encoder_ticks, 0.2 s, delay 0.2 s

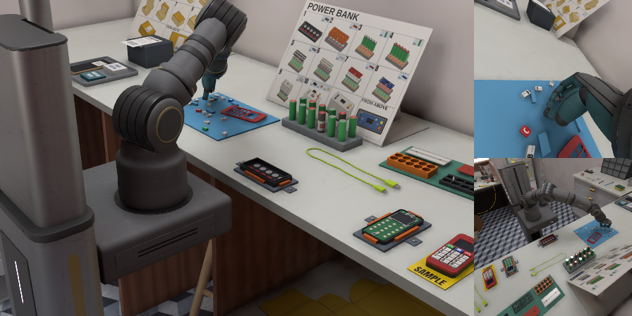R joints -12 56 41 77 -39 22 19, 487 415 23, -14 15 -98, 72 69 0, 0, tips 15 31 91, 16 45 92, 5 37 58. Torso joints 506. Base. Camera -480 -923 640, 56 70 -44, 78 -63 0
1907,2688,2512,2920,1608,2304,2268,0,15,31,91,16,45,92,5,37,58,506,0,0,2048

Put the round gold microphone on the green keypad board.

1921,2639,2492,2972,1616,2294,2306,0,15,34,89,17,42,90,5,37,58,506,0,0,2048
